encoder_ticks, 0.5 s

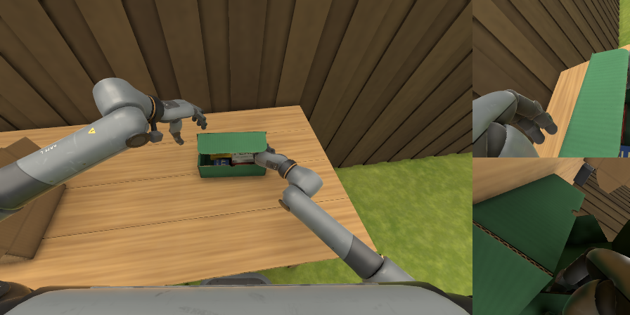R joints -2 34 -36 110 15 -1 -77, 577 -100 116, 100 3 -9, -3 100 1, 0, tips 18 43 121, 24 57 124, 6 56 124, -13 55 121. L joints 26 67 -31 133 56 -57 19, 524 132 232, 14 -6 -99, -71 69 -14, 65, tips 17 -6 124, 27 -88 125, 6 -88 125, -16 -88 121. Torso joints 675. Base. Head -1 53. Camera 123 -1 641, 60 -1 -80, -1 -100 0
2020,2431,1644,3294,2224,2038,1177,0,18,43,121,24,57,124,6,56,124,-13,55,121,2348,2807,1696,3559,2691,1394,2259,65,17,-6,124,27,-88,125,6,-88,125,-16,-88,121,675,0,0,2048,2041,2655

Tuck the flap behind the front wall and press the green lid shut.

2022,2430,1642,3292,2225,2035,1177,0,22,61,113,23,42,117,6,54,122,-13,51,120,2524,2651,1572,3489,2602,1140,2538,73,17,-2,124,27,-92,125,6,-92,125,-16,-92,121,675,0,0,2048,2041,2655
